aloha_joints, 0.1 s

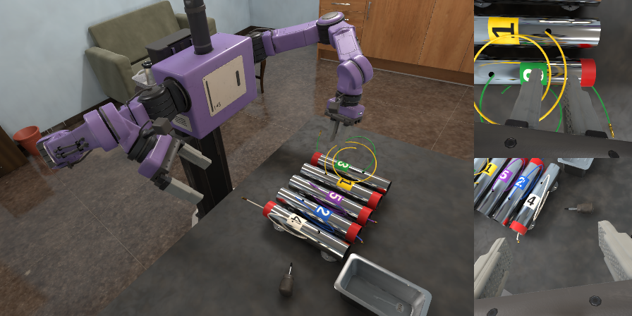R joints 100 111 109 124 93 86 -44, 411 -393 308, 58 40 -71, 57 -82 0, 94. L joints 104 30 80 90 84 92 -71, 521 49 160, -4 -23 -97, -98 18 0, 26. Torso joints 696. Base. Camera 801 -639 737, -55 52 -65, 76 64 -13
[1.820, 0.527, 1.393, 1.565, 1.470, 1.607, -1.239, 0.27, 1.743, 1.937, 1.897, 2.157, 1.622, 1.496, -0.768, 1.00, 0.696, 0.000, 0.000, 0.000]

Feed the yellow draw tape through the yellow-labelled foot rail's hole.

[1.859, 0.532, 1.331, 1.542, 1.470, 1.686, -1.645, 0.27, 1.743, 1.937, 1.897, 2.157, 1.622, 1.496, -0.768, 1.00, 0.696, 0.000, 0.000, 0.000]
